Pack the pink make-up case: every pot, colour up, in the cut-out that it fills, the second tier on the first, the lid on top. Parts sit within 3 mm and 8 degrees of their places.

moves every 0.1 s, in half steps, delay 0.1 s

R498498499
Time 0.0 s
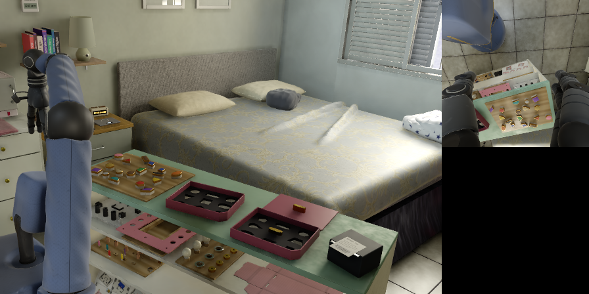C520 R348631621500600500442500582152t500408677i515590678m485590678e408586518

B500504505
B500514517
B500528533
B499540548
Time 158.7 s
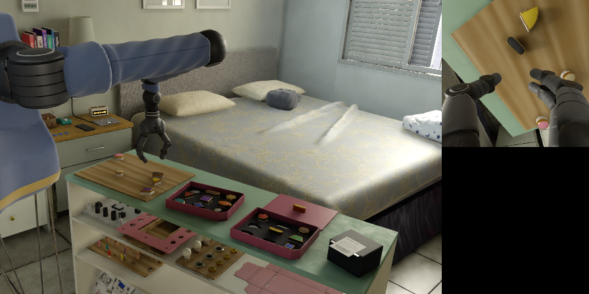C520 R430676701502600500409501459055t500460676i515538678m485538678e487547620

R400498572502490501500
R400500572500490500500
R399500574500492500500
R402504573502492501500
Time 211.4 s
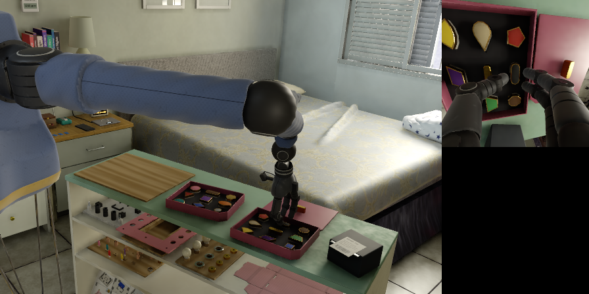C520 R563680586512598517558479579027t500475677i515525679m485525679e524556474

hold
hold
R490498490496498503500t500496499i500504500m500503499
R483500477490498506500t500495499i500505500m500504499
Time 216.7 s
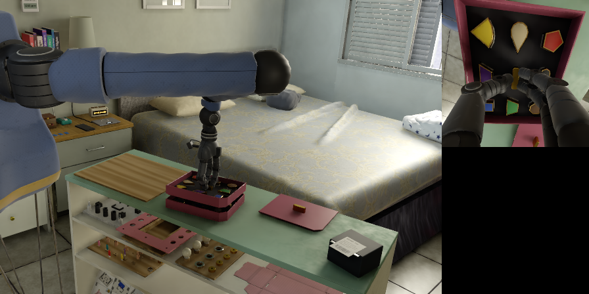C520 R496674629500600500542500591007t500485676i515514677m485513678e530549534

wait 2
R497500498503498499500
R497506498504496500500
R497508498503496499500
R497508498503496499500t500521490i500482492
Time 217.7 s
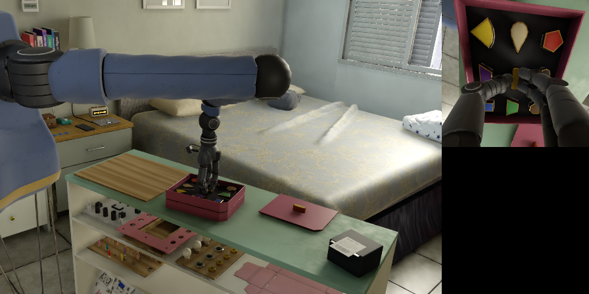C520 R496678628500600503539497592007t500484676i515514677m485513678e531552532

hold
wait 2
R498498499
R498500499
hold
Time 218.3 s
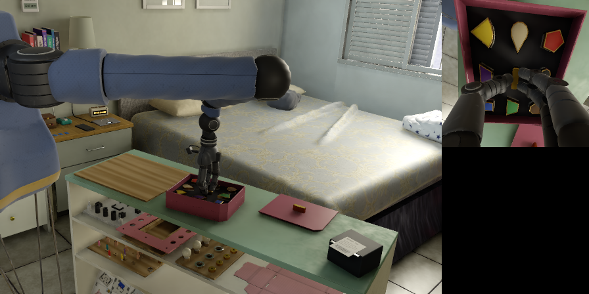C520 R496678628500600503539497592007t500484676i515514677m485513678e531552532

hold
Rt500511496i500491497m500490496
R497498498t500501500i500499500m500499500
R497496498t500499500i500501500m500501500
Rt500497500i500503500m500503500
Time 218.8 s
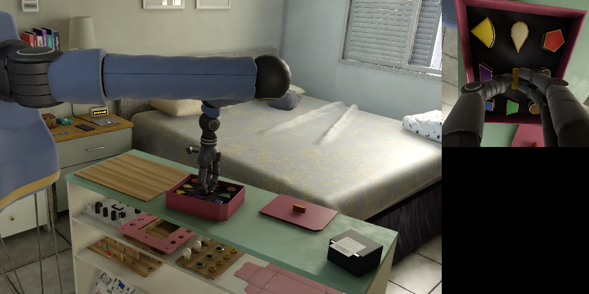C520 R496678628500600503539497592008t500484676i515515678m485514678e531552532

Rt500497499i500503499m500503499
R497494501t500492500i500508500m500510500
R497480501t500488500i500511500m500512500
R497468501t500491500i500509501
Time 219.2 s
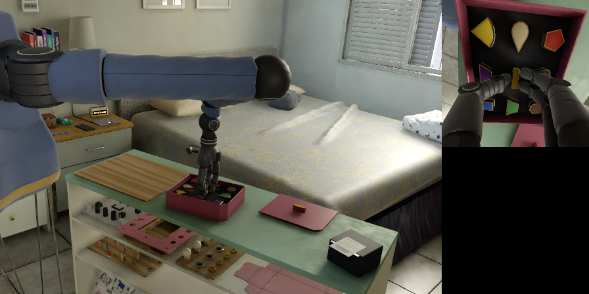C520 R496678628500600503539497592021t500477676i515521677m485521678e531552532

R497464498e500484491
R497466498t500499500e499482493
R497476501
hold
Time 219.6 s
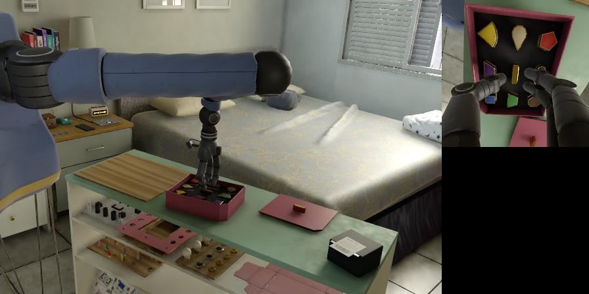C520 R496671628500600503539497592035t500470676i515527678m485528678e531548531

hold
hold
R513494498500502500500
R532492495
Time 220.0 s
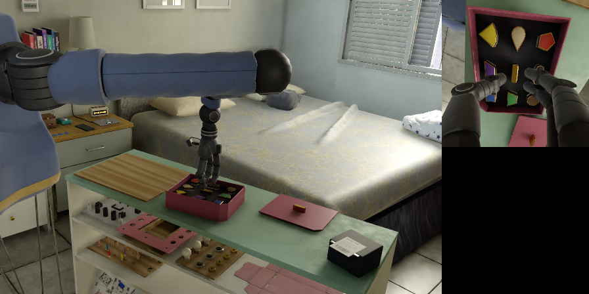C520 R496671629500600503539497592035t500470676i515527678m485528678e531548531

R552490493500504500500
R569490491498504499500
R591490489498506499500e501498473
R604492490500506500500e500496475
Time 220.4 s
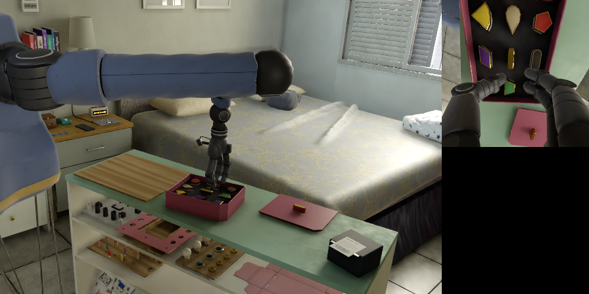C520 R507669627500600502542498591035t500470676i515527678m485528678e531548526

R613494488500506500500e500498479
R611496487499506497500
R611496487499508497500
R613496488499508497500
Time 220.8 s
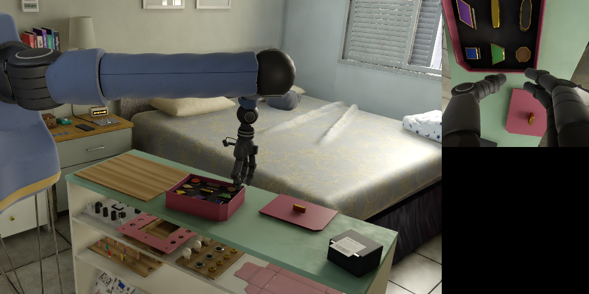C520 R531669625499600502546499589035t500470676i515528678m485528678e531547521

R613496488499506497500e500502509
R613496488499506497500e499498518
R612496489499508497500e499500527
R609496490499506497500
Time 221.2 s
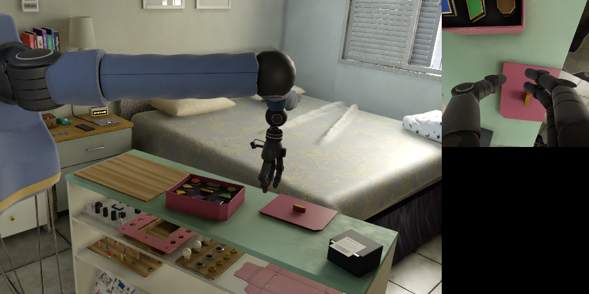C520 R556669622499600501550500586035t500470676i515528678m485528678e531547521

R595504489499506497500
R578514491
R559524494499504497500
R540530495
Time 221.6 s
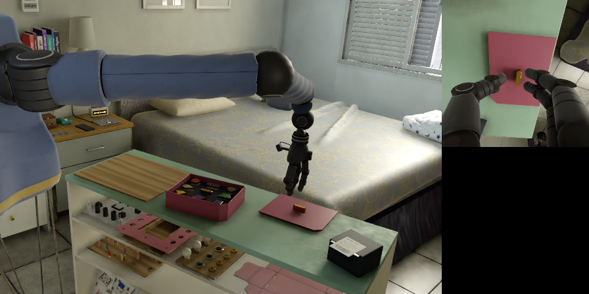C520 R578671620499600500554500584035t500470676i515528678m485528678e531549527

R518530496
R503528499
R496520500
R496512500
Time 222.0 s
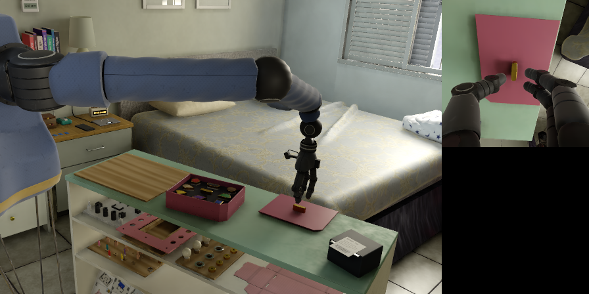C520 R584678619499600500555501584035t500470676i515528678m485528678e531553531

hold
R496500500e500502512
hold
hold
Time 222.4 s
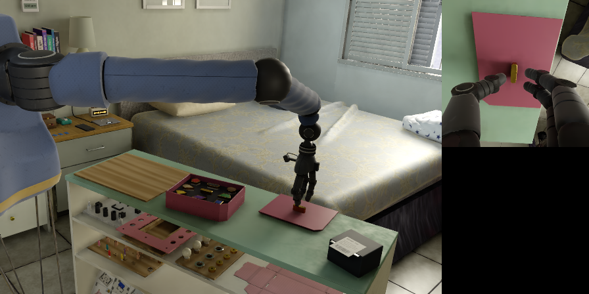C520 R584680619500600500555500584035t500470676i515528678m485528678e531554531

hold
hold
R496508495500502500500t500503500i500496500m500496500
R494520494t500504500i500495500m500495500
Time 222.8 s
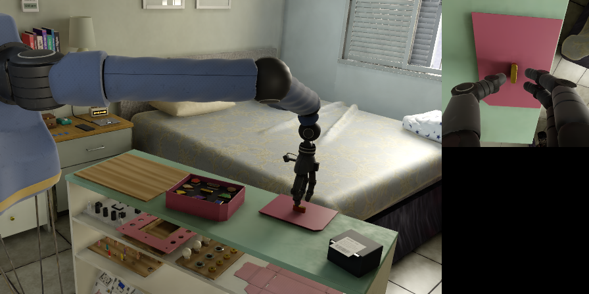C520 R584680620500600500555500583035t500470676i515527678m485528678e531553531

R493526496t500504500i500495500m500495500
R496524500t500504500i500495500m500495500
R497518498t500504500i500495500m500495500
R497508498t500504500i500495500m500495500
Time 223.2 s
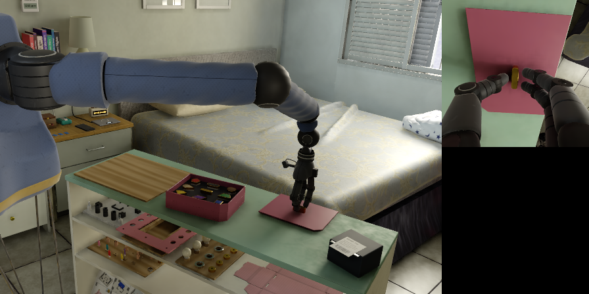C520 R583687619500600500556500583022t500476676i515521678m485521678e531557532

R498500499t500504501i500495500m500495500
Rt500504501i500495500m500495500
Rt500504500i500495500m500495500
Rt500506500i500495500m500495500
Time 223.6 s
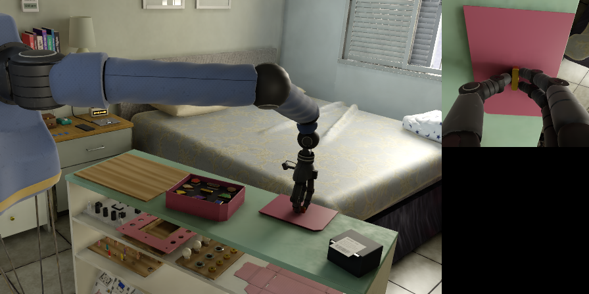C520 R583687619500600500556500583012t500481677i515515678m485516678e531557532

Rt500501500i500499500m500495500
Rt500504499i500497499m500497499
Rt500510496i500493497m500493497
Rt500516493i500488495m500490495
R496494500t500516493i500488495m500489495
R496482500t500516493i500487495m500488495
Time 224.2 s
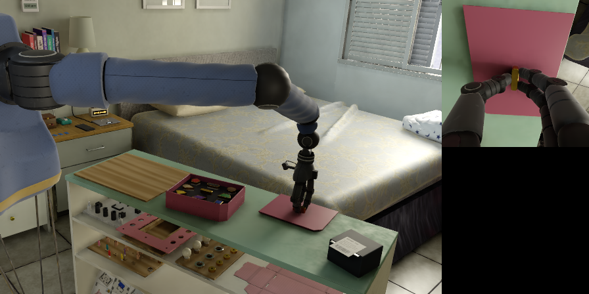C520 R583687619500600500556500583008t500483677i515514678m485513678e531557532

R494468499
R481450501
R463438504500498500500e501474487
R443430507500496500500e500466484
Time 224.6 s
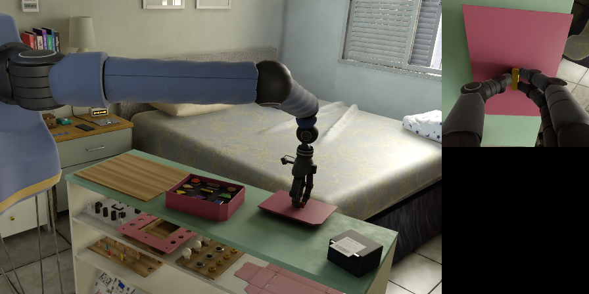C520 R581680619500600500556500583008t500483677i515513678m485513678e531555530

R424430508
R405438511499496502500
R390450512499494502500
R385464513499494502500e500488488
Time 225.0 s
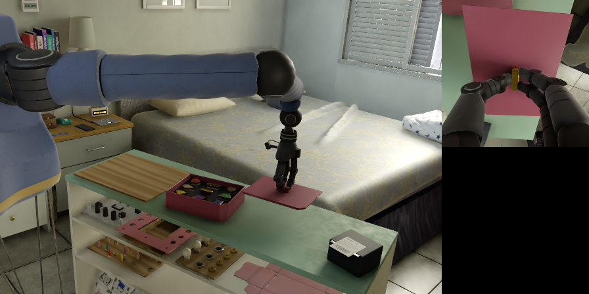C520 R561666622501600501552499585008t500483677i515513678m485513678e531547521

R382476514499494502500e499488502
R381488516499494502500
R381494516499494502500
R380496513499494502500
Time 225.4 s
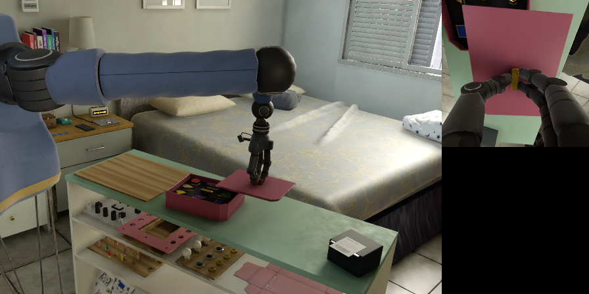C520 R536663625501600500549499587008t500483677i515513678m485513678e531545521

R380498513499494502500e500498521
R383500512499494502500
R385500513499494502500
R399502512501494503500
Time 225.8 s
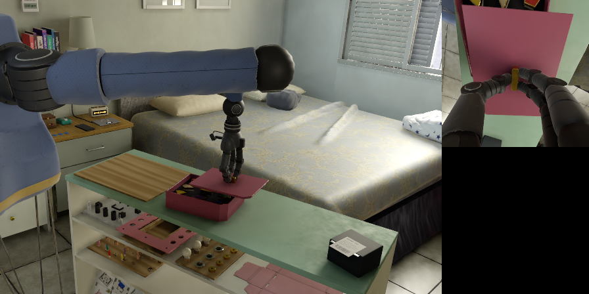C520 R514664627501600500545500589008t500483677i515513678m485513678e531545525

R417506509501496503500e498504529
R438508504499498502500
R454504504499498502500
R474502501
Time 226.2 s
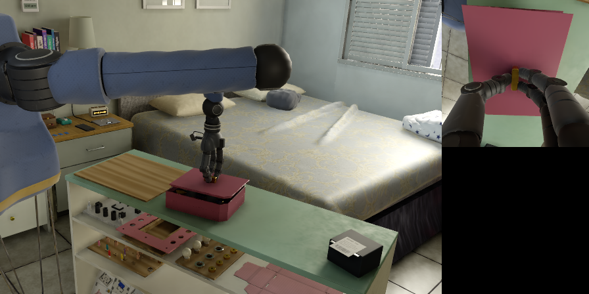C520 R498666629501600500543500590008t500483677i515513678m485513678e530545532

R490500501
R497498501
hold
hold
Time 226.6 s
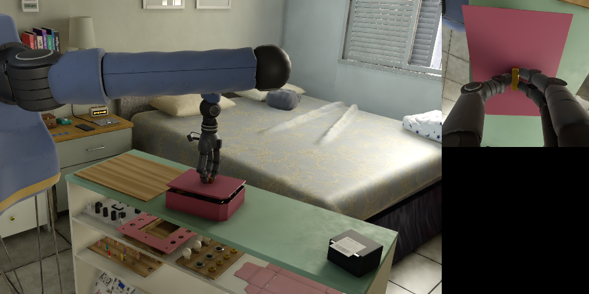C520 R496666629500600500542500591008t500483677i515513678m485513678e530546533

R497502498
R497508498502498501500
R498510499
R498510499
R497510498501500498500
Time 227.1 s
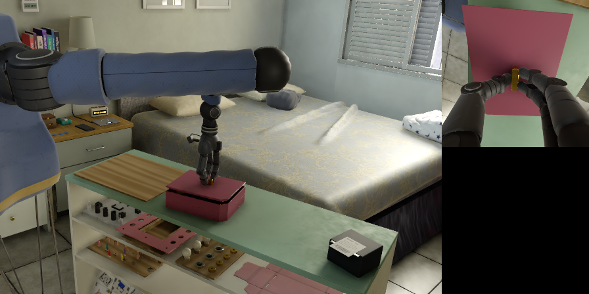C520 R496668629499600501541500591008t500483677i515513678m485513678e530547533

R497508498
R497504498
R498502499
hold
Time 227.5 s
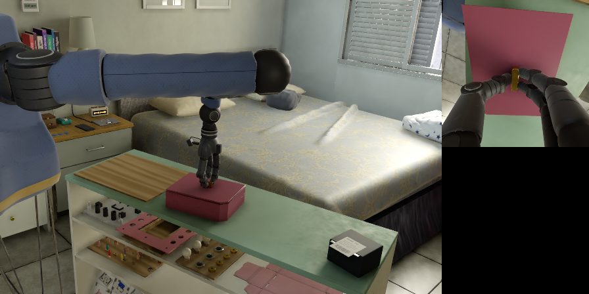C520 R496671629500600501541499591008t500483677i515513678m485513678e530549533

hold
Rt500512495i500490496m500491496
Rt500504499i500497499m500497499
R497496501t500499500i500501500m500501500
R497494501t500498500i500502500m500502500
Rt500497500i500503500m500503500
R496494500t500496500i500504500m500504500
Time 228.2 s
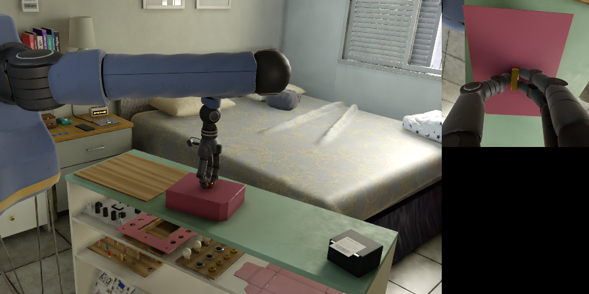C520 R496671629500600501541499591012t500481677i515515678m485515678e530549533

R497484498t500488499i500513500m500513500
R495468497t500482500i500520500m500520500
R492446493t500477500i500525500m500525500e499466490
R491428488t500484500e495442488
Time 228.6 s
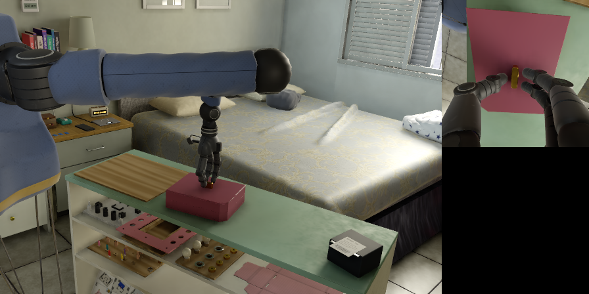C520 R496668629500600501541499591035t500469677i515526678m485526678e530547532

R486414481e494440478
R479412472e494454469
R476416468m500502500e493446468
R477428467e491446472
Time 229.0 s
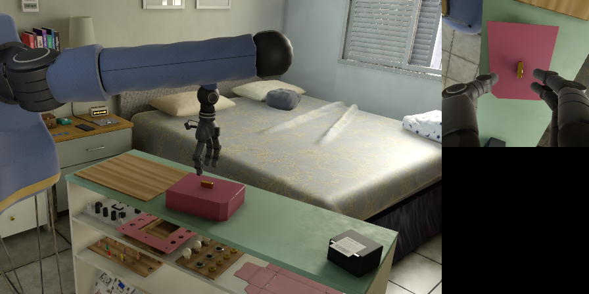C520 R493651625500600502541498591068t500454677i515544678m485544678e530535527

R479446472e493466475
R483464481e497486480
R490480490
hold
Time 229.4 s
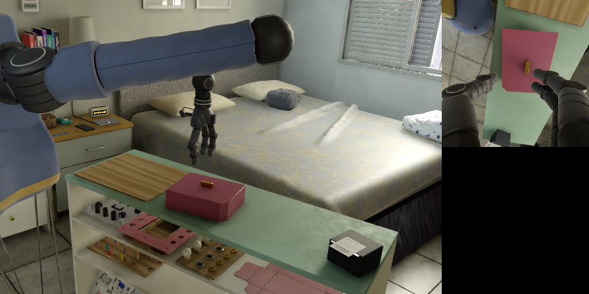C520 R489640619500600502541498591069t500453677i515544678m485545678e528527521

hold
hold
hold
hold
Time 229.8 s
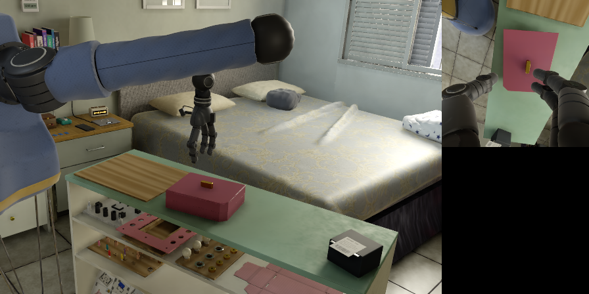C520 R489639618500600501541499591069t500453677i515544678m485545678e528526521

hold
hold
hold
hold
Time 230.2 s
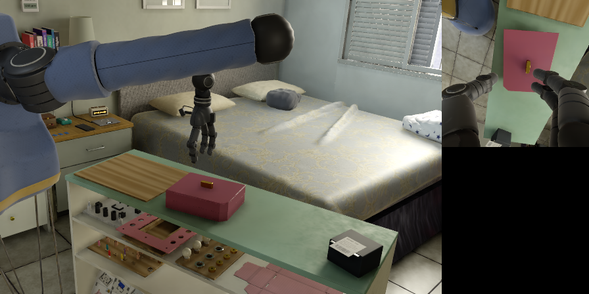C520 R489639618500600501541499591069t500453677i515544678m485545678e528526521

hold
hold
hold
hold
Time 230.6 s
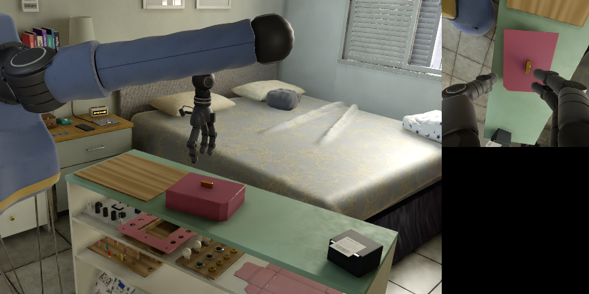C520 R489639618500600501541499591069t500453677i515544678m485545678e528526521

done
